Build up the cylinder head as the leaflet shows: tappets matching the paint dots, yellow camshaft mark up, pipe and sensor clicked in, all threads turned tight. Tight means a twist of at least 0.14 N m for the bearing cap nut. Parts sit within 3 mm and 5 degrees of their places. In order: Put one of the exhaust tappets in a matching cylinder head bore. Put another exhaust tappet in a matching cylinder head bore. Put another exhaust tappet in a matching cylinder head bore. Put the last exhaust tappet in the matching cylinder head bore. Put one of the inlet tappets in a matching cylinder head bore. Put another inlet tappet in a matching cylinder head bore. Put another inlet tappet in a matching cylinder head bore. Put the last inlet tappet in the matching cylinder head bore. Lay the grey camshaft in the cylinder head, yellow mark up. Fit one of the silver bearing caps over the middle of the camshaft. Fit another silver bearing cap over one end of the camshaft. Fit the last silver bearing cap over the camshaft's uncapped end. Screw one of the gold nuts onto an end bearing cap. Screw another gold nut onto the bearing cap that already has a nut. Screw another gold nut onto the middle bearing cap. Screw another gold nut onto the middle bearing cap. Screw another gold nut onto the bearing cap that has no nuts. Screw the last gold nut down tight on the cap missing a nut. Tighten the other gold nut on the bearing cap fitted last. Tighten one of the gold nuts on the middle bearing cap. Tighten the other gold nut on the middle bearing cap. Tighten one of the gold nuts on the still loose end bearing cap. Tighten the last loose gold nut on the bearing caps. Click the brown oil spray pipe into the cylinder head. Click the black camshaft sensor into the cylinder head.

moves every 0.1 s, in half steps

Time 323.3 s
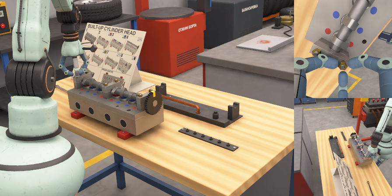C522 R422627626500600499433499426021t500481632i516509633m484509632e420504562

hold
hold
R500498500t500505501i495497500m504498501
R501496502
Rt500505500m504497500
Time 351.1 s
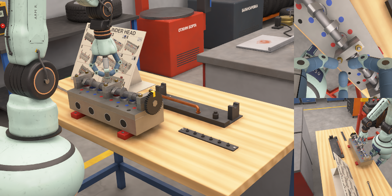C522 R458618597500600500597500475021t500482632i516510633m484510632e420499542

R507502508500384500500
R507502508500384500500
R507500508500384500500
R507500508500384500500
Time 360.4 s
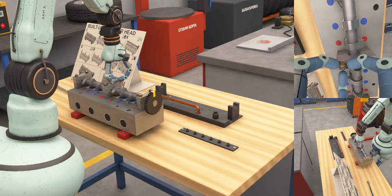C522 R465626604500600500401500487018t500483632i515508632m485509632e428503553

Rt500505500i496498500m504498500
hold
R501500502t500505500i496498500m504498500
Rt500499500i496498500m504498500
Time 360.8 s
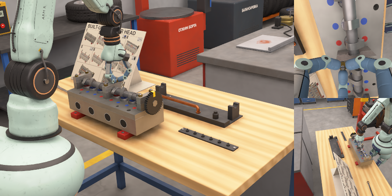C522 R465626604500600500401500488010t500487633i512507633m489507632e428503553

R500502500i499500500m504498500
Rt500505497i494497496m505497496
Rt500515490i483490485m516490485
Rt500522483i474485472m525486472
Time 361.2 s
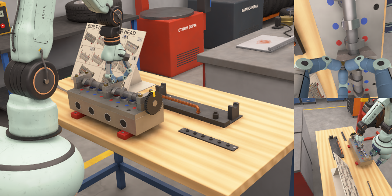C522 R465626604500600500401500488007t500488632i511506632m491506632e428503553

Rt500518485i476486476m523487476
R500500500t500516488i478487480m520488480
hold
Ri478487479
R500500500500506500500
R500500500500542500500
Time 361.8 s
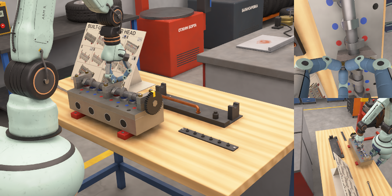C522 R465626604500600500400500494007t500488632i511506632m491506632e428503553

R500500500500582500500
R500500500500600500500t500517486i477487477m522487478
R500500500500604500500t500519484i475486474m524486475
R500500500500604500500t500521482i473484470m526485471
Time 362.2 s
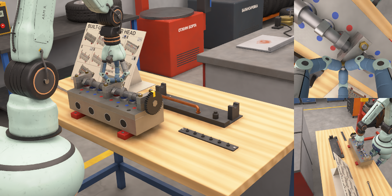C522 R465626604500600500423500564007t500488632i511506632m491506632e428503553

R500500500500602500500t500522481i472484468m527484469
R498500501501604502500
R498500501501604502500t500522480
R498500501500604500500
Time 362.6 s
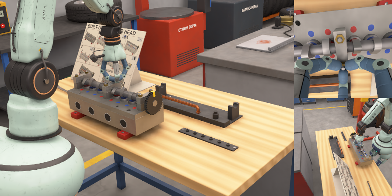C522 R465626604500600500491500600007t500488632i510506632m491506632e428503553

R498500501500604500500
R498500501500602500500
R498500501500602500500
R498500501500602500500
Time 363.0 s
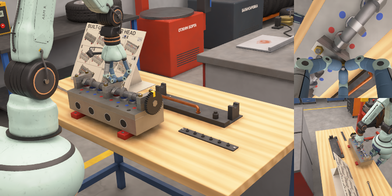C522 R465627604500600499564500577007t500489632i510507632m491506632e428503553

R499500503502602499500
R499500503502602499500
R499500503501604502500
R499500503501602502500
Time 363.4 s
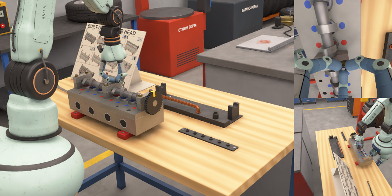C522 R465627604500600500600500508007t500489632i510507632m491506632e428503553

R499500503500602500500
R499500503500602500500
R501500502500602500500
R501500502502604499500
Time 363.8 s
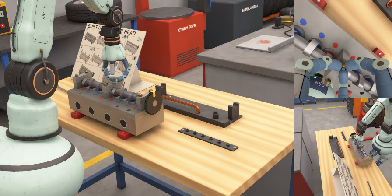C522 R465627604500600500576500435007t500489632i510507632m491506632e428503553

R501500502502600499500
R501500502500584500500
R501500502500564500500
R501500502500546500500
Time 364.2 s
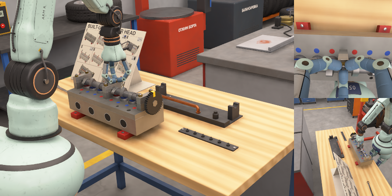C522 R465627604500600500528500404007t500489632i511507633m491506632e428503553

R501500502500532500500
R501500502500518500500
Ri471485467m527484469
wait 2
Rt500512491i482491486m516491487
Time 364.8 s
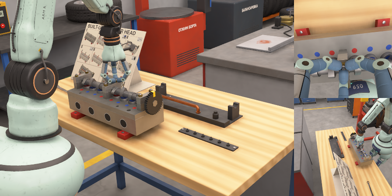C522 R465627604500600500518500402007t500489632i511507633m491507632e428503553

Rt500499500i499500500m501500500
Rt500498500i502501500m498501500
Rt500495500i504502500m497502500
Rt500493500i506503499m494503499
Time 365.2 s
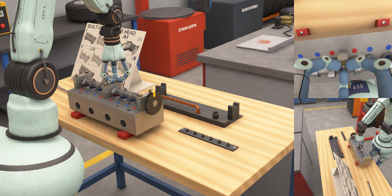C522 R465626604500600500517500402012t500487632i512508633m489508633e428503553

Ri505502500m494502500
Ri502501500m496501500
hold
R499486498
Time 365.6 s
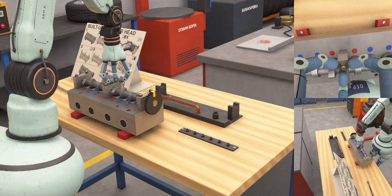C522 R465627604500600500517500402022t500481632i516510633m484510632e428503553

R501464497
R519458482
R547470455500502500500
R572484434500504500500
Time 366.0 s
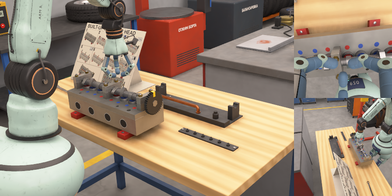C522 R470619599500600500517500401022t500481632i516510633m484510632e426501548

R585494422500506500500
R585500418498506501500
R587500417497504499500
R579508424499504498500
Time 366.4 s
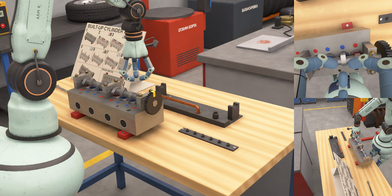C522 R488618582499600501513501401022t500481632i516510633m484510632e430501547

R564524441499504498500
R543534461
R519538482
R503530497
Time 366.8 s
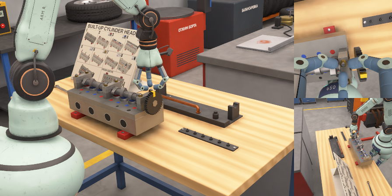C522 R498625572499600501511501401022t500481632i516510633m484510632e437504548

R498514501
hold
hold
Rt500505500i496497500m504497500
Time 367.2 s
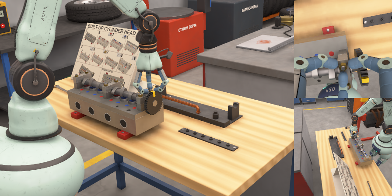C522 R498627573500600500511500401021t500481632i516510633m484510632e438504549

hold
R498500501i496497500m504498500
Rt500504501i496498500m504498500
Ri499500500m504498500
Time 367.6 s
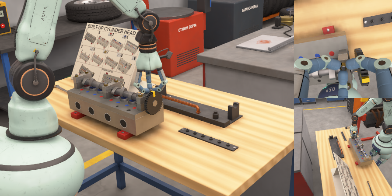C522 R498627573500600500511500401011t500487633i512507633m489507633e438504549

Rt500504500i500500499m504497500
R500502500t500501499i497498498m502499499
Rt500503496i492495495m505497495
Rt500505495i490494493m508496493
Rt500505497i492495495m507496495
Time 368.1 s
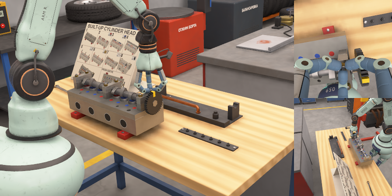C522 R498627573500600500511500401008t500488631i511506632m490506632e438504549

hold
Rt500504498
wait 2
R500500500500512500500
R500500500500532500500
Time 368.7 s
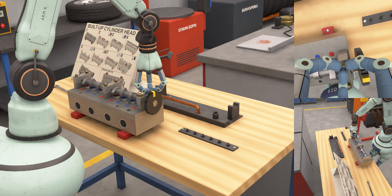C522 R498627573500600500504500400008t500488632i511506632m490506632e438504549

R500500500500534500500
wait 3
Rt500502499i496498498m503498498
Rt500500499i499500500m501500500
Rt500498500i502501500m498501500
Rt500496500i503502500m497502500
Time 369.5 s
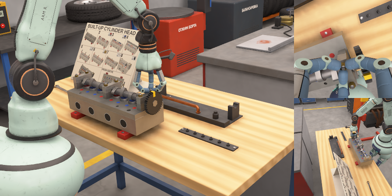C522 R498627573500600500492500400010t500487632i513506633m489507633e438504549

hold
Rm498501500
Ri502501500
hold
R500500500500476500500
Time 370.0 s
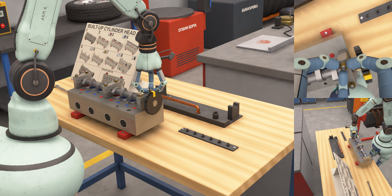C522 R498627573500600500492500400016t500484632i515507632m487508632e438504549

R500502500500432500500i501501500
R500502500499402498500i500501500m499500500
R500500500499392498500t500499500
R500500500498416501500i499500500m499501500
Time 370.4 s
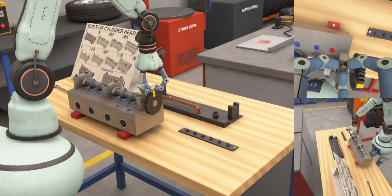C522 R498627573500600500555500416017t500484632i516508632m486508632e438504549

R500500500500460500500
hold
R500500500500500500500
hold
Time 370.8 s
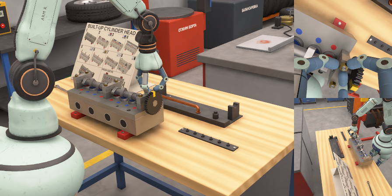C522 R498627573500600500569500428018t500483632i515508632m486508632e438504549

Rt500505501i496498501m504498501
R501500497
Rt500505500i496498500m504498500
R499500498i499500500m504497500
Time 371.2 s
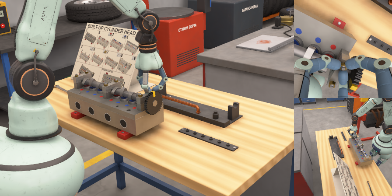C522 R498627572500600500569500427011t500487633i512506633m489507633e438504549

Rt500503498i495498497m504498497
Rt500505496i491496494m507496494
R500502500500524500500t500507495i489495492m508495493
R500500500500570500500i490495493
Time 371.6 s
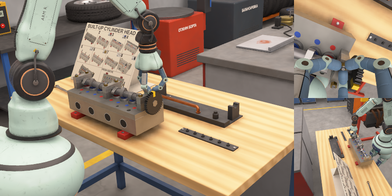C522 R498627572500600500557500418008t500488632i511506632m490506632e438504549

R500500500500600500500t500506496
R500500500501608502500i490495493m508495494
R499498498500584500500t500507495m509495493
R499498498500540500500
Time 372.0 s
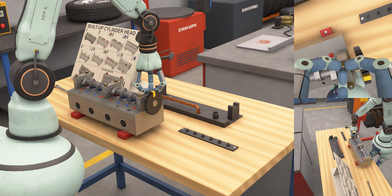C522 R498627572500600500494500400008t500488632i511505632m490505632e438504549

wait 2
Rt500505496i492497494m507496495
Rt500502499i497499499m502499499
Rt500499500i501501500m499501500
Rt500497500i503502500m497502500
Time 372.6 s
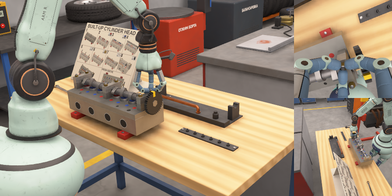C522 R498627572500600500492500400010t500487633i512505633m489506632e438504549

Rt500497500i503502500m497502500
hold
hold
Ri502502500
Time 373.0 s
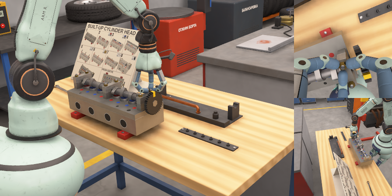C522 R498627572500600500492500400015t500484633i514506632m486508632e438504549

R500502500500492500500
R500502500500454500500
R500500500500412500500
R500500500500396500500t500499500i500500501m499500500
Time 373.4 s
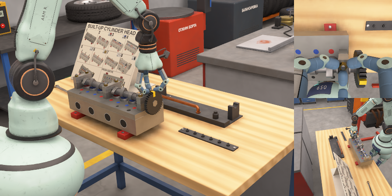C522 R498627572500600500537500407017t500484633i516508632m486508632e438504549

R502500499500400500500
R500500500500436500500i499500500m499501500
R500500500
hold
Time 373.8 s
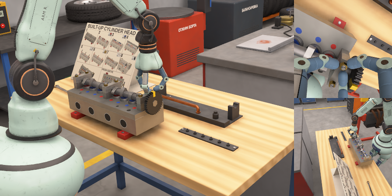C522 R498627572500600500569500427018t500483633i515508632m485509632e438504549

hold
Rt500505500i496498500m504498500
R501500502
Rt500505500i496498500m504498500
Rt500499500i500501500m504497500
Rt500504497i493497496m506496496
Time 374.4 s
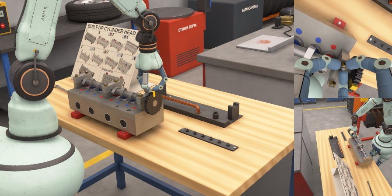C522 R498627572500600500569500427011t500487633i513507633m489507633e438504549

Rt500514489i482490484m517490484
Rt500521483i474485473m524486473
Rt500517487i479487480m521489480
Ri479485479m522489479
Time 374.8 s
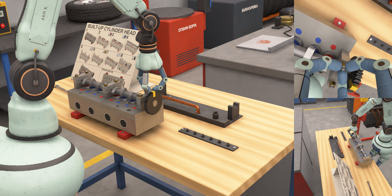C522 R498627572500600500569500427008t500489632i510508632m489505632e438504549

Rt500517486i479485478m523489478
Ri479484477m523489477
Ri478484477m524489477
R500500500500524500500t500518485i478483476m524489476
R500500500500568500500i478483475m525488475
R500500500500600500500t500520484i476482473m526488473
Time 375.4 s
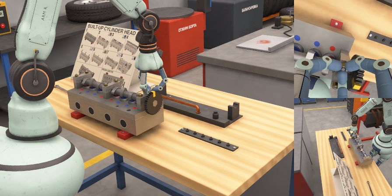C522 R498627572500600500549500413008t500489632i510508632m489505632e438504549

R500500500500608500500t500521482i475481470m528487470
R499500498500586500500
R499500498500540500500t500521481m528487469
hold
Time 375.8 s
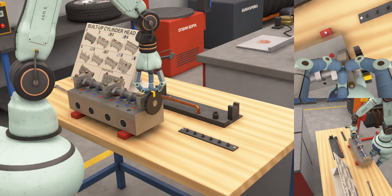C522 R498627573500600500493500400007t500489632i511506632m490505632e438504549

hold
Rt500517486i479485479m523490478
Rt500506496i492494494m509496494
Rt500499500i501500500m499500500
Rt500497500i503502500m497502500
Rt500495500i504503500m496503500
Rt500497500i503502500
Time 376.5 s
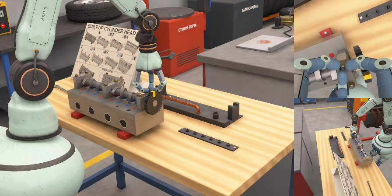C522 R498627572500600500492500400013t500485632i512507631m487506632e438504549

hold
Ri502502501
R500500500500492500500i502502502
R500500500500454500500i502503502
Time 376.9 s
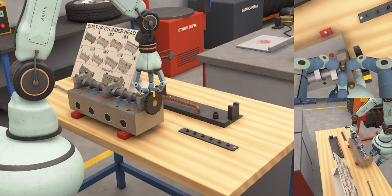C522 R498627572500600500495500400016t500484632i514508631m485507632e438504549

R500500500500414500500
R500500500500396500500i500500501
R500500500500398500500t500499500i500499500m500501500
R500500500500438500500
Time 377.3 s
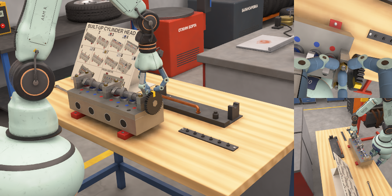C522 R498627572500600500562500421018t500483632i515509633m485507632e438504549

R502500499500478500500
hold
hold
Rt500505500i496497500m504498500
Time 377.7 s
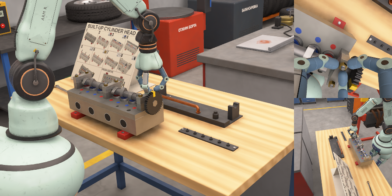C522 R498627572500600500569500428018t500483632i515509633m486508632e438504549

hold
R500502500t500505500i496497500m504498500
Rt500499500i499500500m504498500
Rt500504497i494497496m505497496
Rt500513490i482490485m517490485
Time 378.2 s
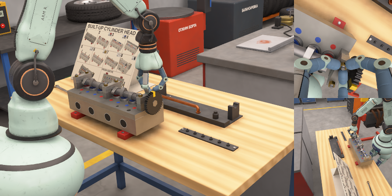C522 R498627572500600500569500428010t500486632i512507633m490506633e438504549

Rt500521483i474485472m525486473
Rt500522481i473484469m527485469
Rm527486470
Rt500521482
Ri474483470
R500500500
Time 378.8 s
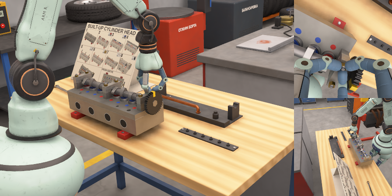C522 R498627572500600500569500428008t500488631i510507632m490505632e438504549

R500500500500508500500
R500500500500546500500
R500500500500588500500
R500500500500608500500
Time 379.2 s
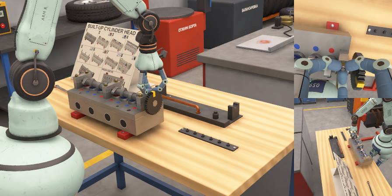C522 R498627572500600500530500405008t500488631i510507632m490505632e438504549

R500500500502604499500
R500500500502562499500
R500500500500522500500i474482469m528486469
hold
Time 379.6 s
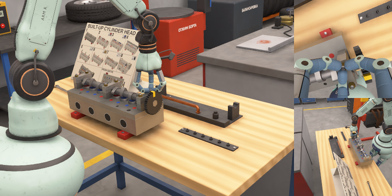C522 R498627572500600500492500400007t500488632i511506632m490505632e438504549

hold
Rt500517486i478487478m523489477
Rt500506496i491495494m509495494
Rt500499500i501500500m499500500
Rt500497500i503502500m497502500
Rt500495500i504502500m496502500
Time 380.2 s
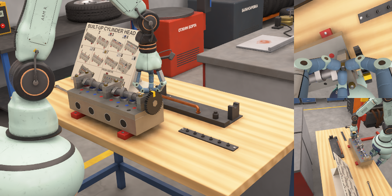C522 R498627572500600500492500400012t500486632i512506632m488506632e438504549

hold
Rt500498500
Ri502502501
R500500500500492500500
R500500500500454500500i502502501
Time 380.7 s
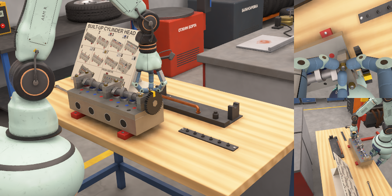C522 R498627573500600500494500400017t500483632i515507632m486507632e438504549

R501500497500412500500
R501500497500394500500i499500500
R500500500500398500500
R501500502500438500500i499499500
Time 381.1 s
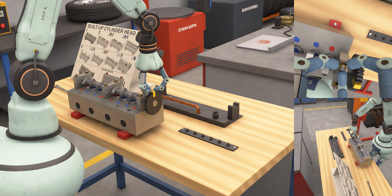C522 R498627572500600500561500421017t500483632i515508632m486507632e438504549

R500500500500478500500
R500500500500496500500m500501500
hold
Ri500501500
